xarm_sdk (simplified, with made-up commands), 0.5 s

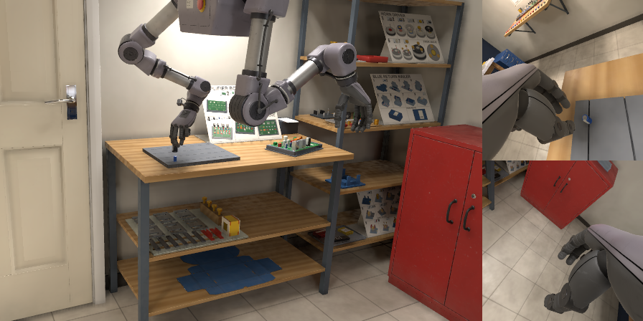R 313 -287 283, -21 -5 -98, 98 0 -21, 60, tips 15 9 125, 24 84 126, 5 84 125, -14 85 122, -36 84 110. L 22 354 94, 0 0 -100, 84 54 0, 20, tips 15 -29 124, 22 -65 126, 5 -64 125, -11 -40 66, -27 -38 60. Base. Camera -717 -1381 564, 49 83 -27, 87 -50 6
right.set_servo_cartesian([312.9, -287.5, 283.3, -168.0, 3.1, 90.6])
right.set_gripper_position(531)
right.move_thumb(15.3, 9.2, 124.6)
right.move_index(23.9, 84.2, 125.7)
right.move_middle(5.0, 84.2, 125.3)
right.move_ring(-14.2, 84.8, 121.7)
right.move_little(-35.9, 84.4, 109.5)
left.set_servo_cartesian([21.6, 353.9, 94.2, -179.8, 0.0, 122.6])
left.set_gripper_position(178)
left.move_thumb(15.4, -29.5, 124.3)
left.move_index(22.0, -64.7, 125.7)
left.move_middle(5.0, -64.4, 125.2)
left.move_ring(-11.3, -40.3, 66.2)
left.move_little(-27.0, -37.6, 59.8)
base.move(0.0, 0.0, 0.0)

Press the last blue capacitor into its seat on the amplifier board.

right.set_servo_cartesian([313.3, -286.8, 283.4, -168.0, 3.0, 90.6])
right.set_gripper_position(533)
right.move_thumb(15.4, 8.8, 124.5)
right.move_index(24.0, 84.4, 125.7)
right.move_middle(5.0, 83.7, 125.3)
right.move_ring(-14.6, 85.5, 121.7)
right.move_little(-35.8, 84.3, 109.7)
left.set_servo_cartesian([22.0, 352.7, 78.6, -179.8, 0.0, 122.1])
left.set_gripper_position(179)
left.move_thumb(15.1, -29.5, 124.7)
left.move_index(21.9, -64.7, 125.7)
left.move_middle(5.0, -64.6, 125.3)
left.move_ring(-11.3, -40.3, 66.3)
left.move_little(-27.1, -37.6, 59.3)
base.move(-0.1, 0.0, 0.0)
